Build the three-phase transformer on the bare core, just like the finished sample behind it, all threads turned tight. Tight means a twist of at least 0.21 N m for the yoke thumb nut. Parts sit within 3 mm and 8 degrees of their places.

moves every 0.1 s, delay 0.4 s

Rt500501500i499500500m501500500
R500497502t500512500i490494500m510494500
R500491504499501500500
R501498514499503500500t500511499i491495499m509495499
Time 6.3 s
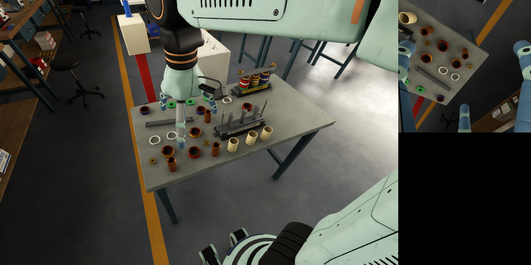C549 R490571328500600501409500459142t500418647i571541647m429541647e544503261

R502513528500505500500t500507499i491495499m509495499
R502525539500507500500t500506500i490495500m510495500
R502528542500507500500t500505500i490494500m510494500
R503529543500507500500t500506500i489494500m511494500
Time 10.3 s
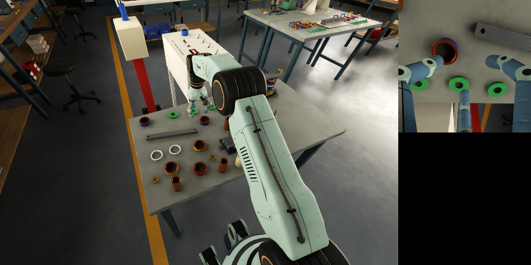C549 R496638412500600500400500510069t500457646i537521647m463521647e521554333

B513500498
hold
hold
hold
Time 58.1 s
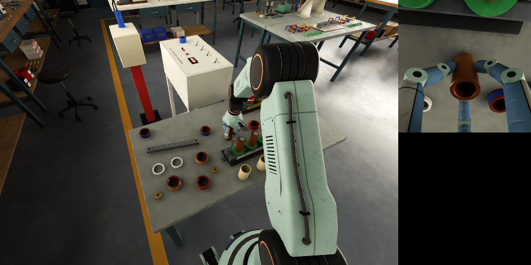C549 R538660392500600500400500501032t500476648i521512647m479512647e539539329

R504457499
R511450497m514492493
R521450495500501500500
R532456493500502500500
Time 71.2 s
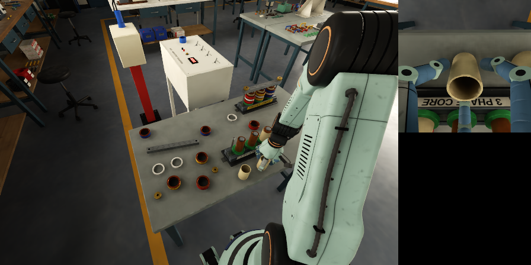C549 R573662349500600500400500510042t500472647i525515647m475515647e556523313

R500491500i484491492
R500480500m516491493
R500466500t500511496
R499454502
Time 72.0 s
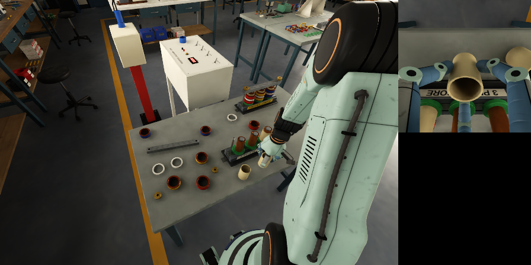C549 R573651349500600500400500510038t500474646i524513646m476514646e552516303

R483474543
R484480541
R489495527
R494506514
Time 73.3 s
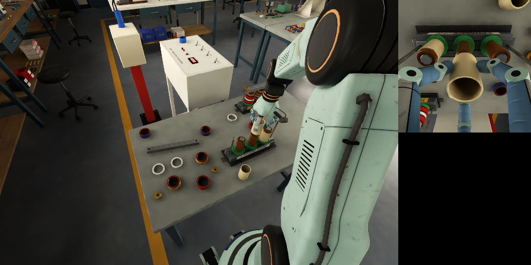C549 R563626374500600500400500510038t500474646i523514646m476513646e548516304

R500516500
R500523500500500499500
R500529500
R500531500
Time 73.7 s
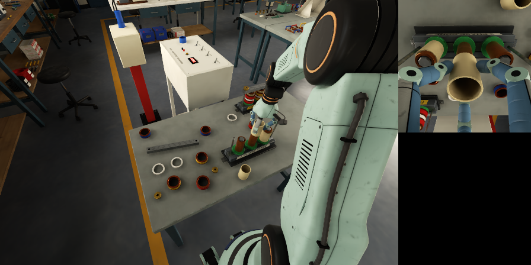C549 R563630374500600500400499510038t500474646i523514646m476513646e548517305

R500530500
R500522500
R500515500
R500507500
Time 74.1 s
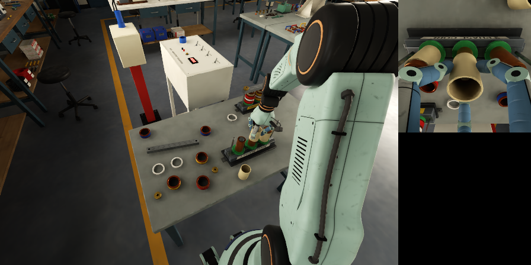C549 R563642374500600500400500510038t500474646i523514646m476513646e549522312

hold
hold
Rm517492493
Rt500508497i489494496m513494495
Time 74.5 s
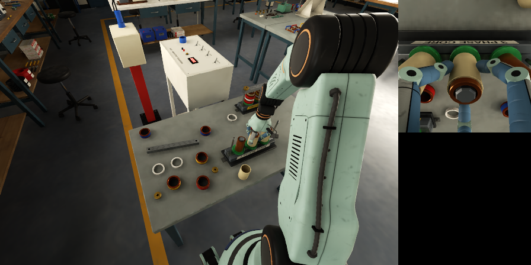C549 R563649374500600500400500510038t500474646i524514646m476513646e550525316

Rt500503499i496498499m504498499
Rt500499500i501501500m499500500
R500493500t500497500i502502500m497501500
R500483500t500495500i504502500m496502500
R500469499t500492500i506503500m494503500
R499460496t500494500i505502500m496503500
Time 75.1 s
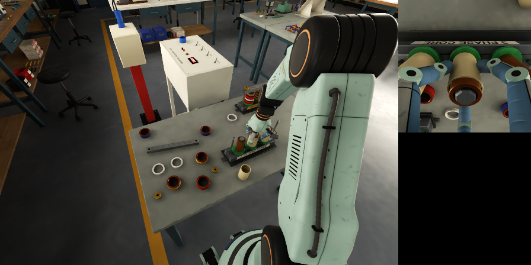C549 R563649374500600500400500510039t500473646i524514646m476514647e550525316

R493463484i503502500
R487473470
R483490459
R482506454
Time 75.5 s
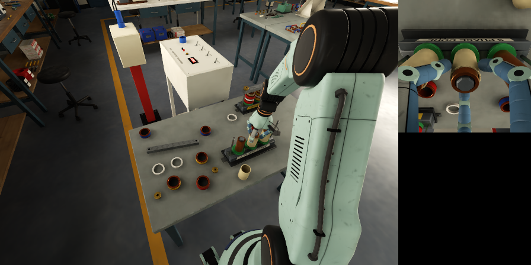C549 R563640373500600501400500510051t500467646i529517646m471516647e548519308

R481514454
R482515455
R484517459
R486520466
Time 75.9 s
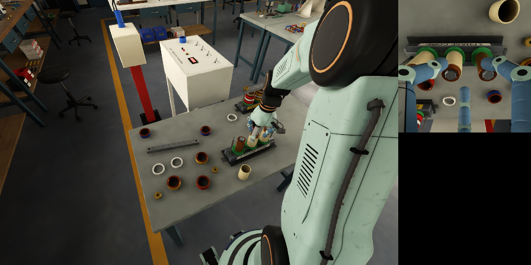C549 R558631362500600501400500510055t500465646i531518646m470518647e545512297

R492519480
R498517493
R500510499
hold
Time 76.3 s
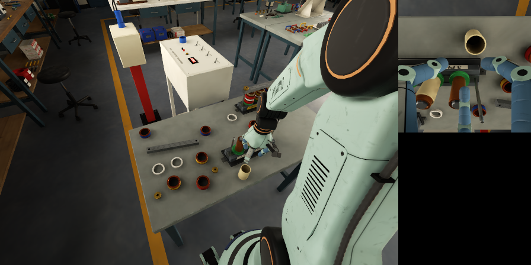C549 R550639341500600501400500510055t500465646i531518646m470518647e542508288

R500500500
hold
R500502500
R500509500
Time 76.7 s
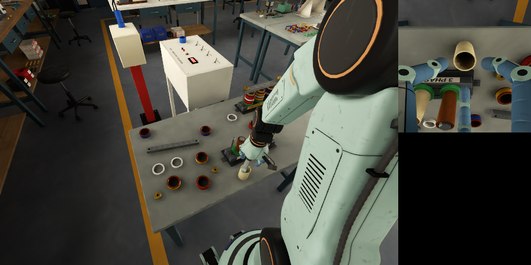C549 R548645337500600500400500510055t500465646i531518646m470518647e542509291

R500519500
R501530500
R501537500
R500531500
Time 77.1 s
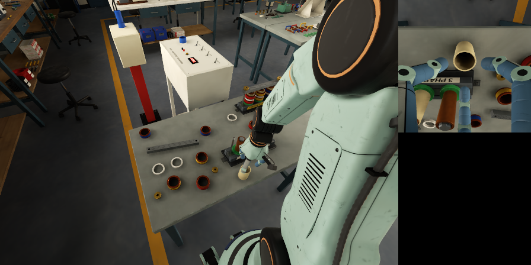C549 R548645337500600500400500510055t500465646i531518646m470518647e542510293

R500521500
R500509499500500500500
hold
R500500500
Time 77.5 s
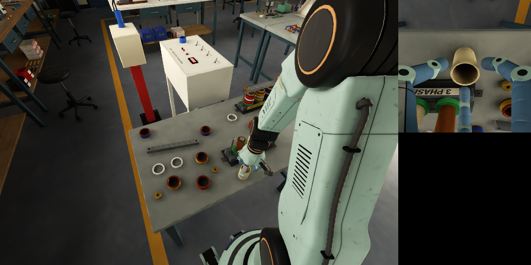C549 R549659337500600500400500510055t500465646i531518646m470518647e543517306

hold
Rt500505500i495497500m505497500
Rt500511500i490494500m510494500
Ri490494500m510494500
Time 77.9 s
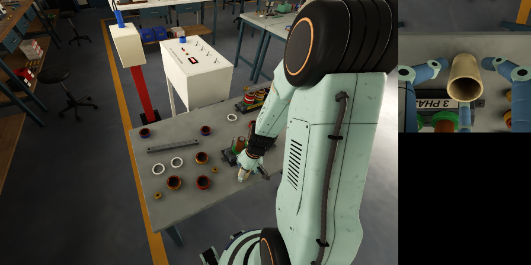C549 R549662337500600500400500510055t500465646i531518646m470518647e543519308

Rt500508500m506496500
Rt500502499i495497498m505497498
Rt500507497i489494495m511494495
Rt500511494i484491491m517490491
Rt500512495i484491492m516491492
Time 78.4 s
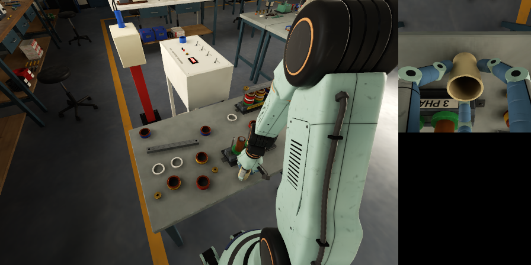C549 R549662337500600500400500510040t500473647i525514647m476514648e543519308

R500499500i485492493
R500493500m515492493
R500484500
R500472500
R499462501
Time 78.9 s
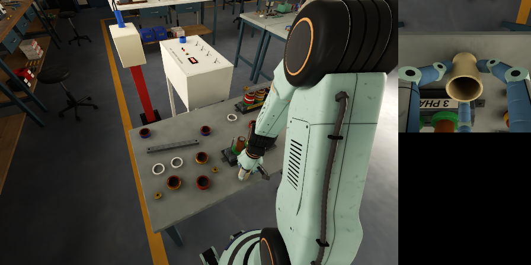C549 R549662337500600500400500510038t500473646i524513646m477513646e543519308

R499456505
R499454511
R498459521
R497464532
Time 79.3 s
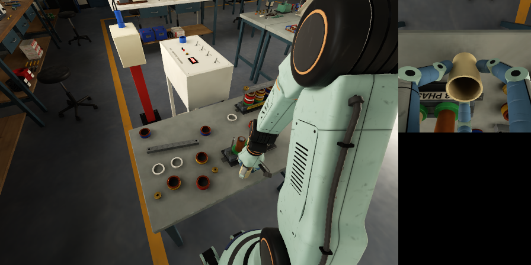C549 R548653337500600500400500510038t500473646i524513646m477513646e542512297

R496472539
R496478542
R496483542
R496488537
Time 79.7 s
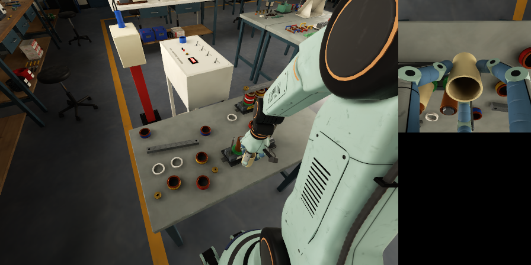C549 R548635344500600500400500510038t500473646i524513646m477513646e541508287

R498498524
R499508510
R500508503
hold
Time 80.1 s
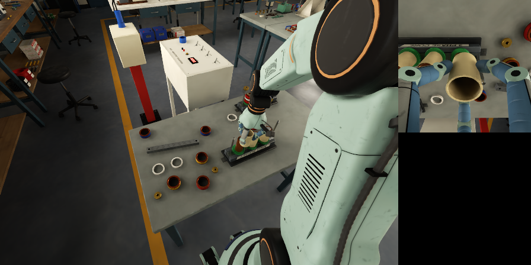C549 R546625361500600499400500510038t500473646i524513646m477513646e541511294

hold
hold
R500506500
R500512500
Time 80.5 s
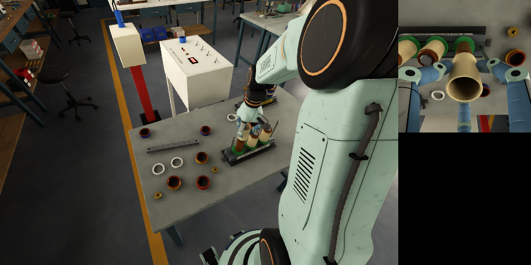C549 R546627366500600500400500510038t500473646i524513646m477513646e541513298

R500515500
R500517500
R500523500
R500529500
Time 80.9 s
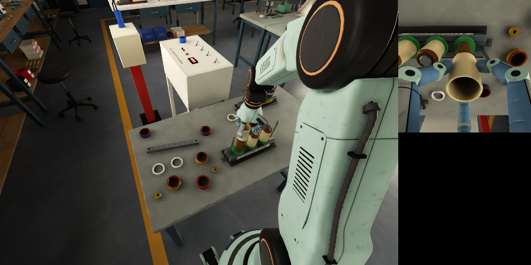C549 R546629366500600500400500510038t500473646i524513646m477513646e542513298

R500531500
R500530500
R500523500
R500514500
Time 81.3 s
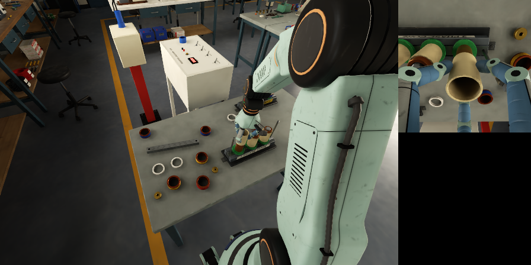C549 R546639366500600500400500510038t500473646i524513646m477513646e542517305

R500506500
hold
hold
R500501500t500509497i489494496m512494495
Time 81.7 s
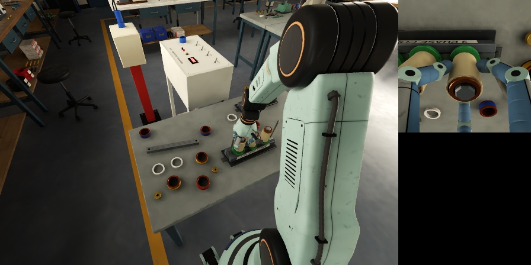C549 R546649366500600500400500510038t500473646i524513646m477513646e542520310

R500500500t500503499i496498499m504498499
R500493500t500499500i501500500m499500500
R500483500t500497500i503501500m497501500
R498469499t500495500i504502500m496502500
R494460496t500485500i512508500m487508500
R483469485t500488500i511507500m489507500
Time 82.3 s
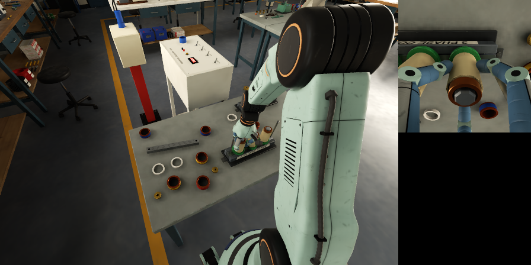C549 R546650366500600500400500510039t500472646i524513646m476514646e542521311

R471485474i508505500
R464499468t500498500i503502500m497502500
R461508466
R462512467
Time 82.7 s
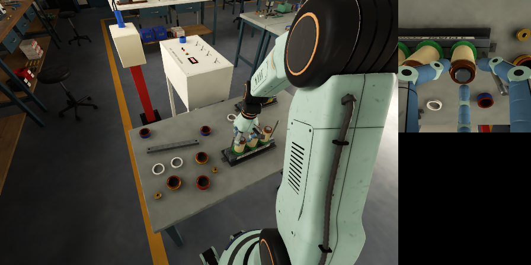C549 R544636365500600500400500510057t500462646i531518647m469518647e540514300

R462512467
R461512466
R462511466
R464511468
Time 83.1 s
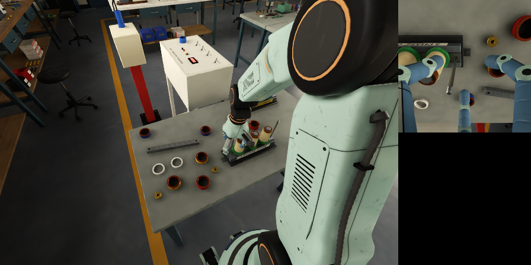C549 R528636351501600500400501510068t500458646i536521647m463521647e535511292

R468510472
R475508478
R484505486
R493502494
